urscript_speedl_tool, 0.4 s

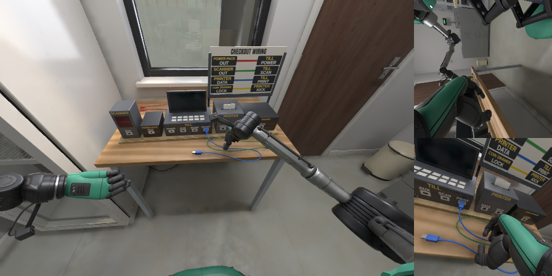R 87 427 433, -22 97 4, 23 1 97, 9, tips 17 29 107, 18 63 108, 7 43 74, -10 41 66, -21 40 59. L -280 420 245, 18 66 73, -97 0 24, 17, tips 15 -24 124, 15 -69 125, 6 -44 74, -10 -40 66, -22 -39 60. Base. Head -6 34. Camera 1292, 1 67 74, 100 -1 0

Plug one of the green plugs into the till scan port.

speedl(in_tool([0.072, -0.004, 0.075, -0.08, -0.18, 0.28]), a=5) # right
rq_move(247) # right
set_thumb([0.002, 0.009, 0.001]) # right
set_index([-0.003, 0.000, 0.000]) # right
set_middle([0.000, 0.000, 0.001]) # right
set_ring([0.000, -0.003, 0.002]) # right
set_little([-0.001, -0.003, 0.000]) # right
speedl(in_tool([0.000, 0.000, 0.000, 0.00, 0.00, 0.00]), a=5) # left
rq_move(209) # left
set_thumb([0.000, 0.000, 0.000]) # left
set_index([0.000, 0.000, 0.000]) # left
set_middle([0.000, 0.000, 0.000]) # left
set_ring([0.000, 0.000, 0.000]) # left
set_little([0.000, 0.000, 0.000]) # left
set_base([0.000, 0.000, 0.000])
set_head([0.00, 0.00])
